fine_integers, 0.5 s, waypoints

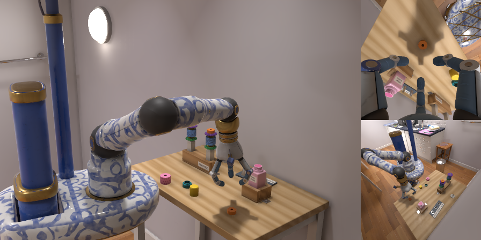R 433 -131 106, 11 -1 -99, -56 82 -7, 55, tips 0 -35 137, 31 18 137, -31 18 137. Base. Camera -187 -1230 725, 35 88 -31, 93 -37 0
43317,-13081,10648,-9020,28993,-682,5508,0,-3544,13696,3086,1780,13703,-3094,1752,13687,0,0,0

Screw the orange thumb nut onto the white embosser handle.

43197,-14914,4675,-9945,29705,80,5478,0,-3550,13695,3162,1780,13721,-3132,1774,13696,0,3,0
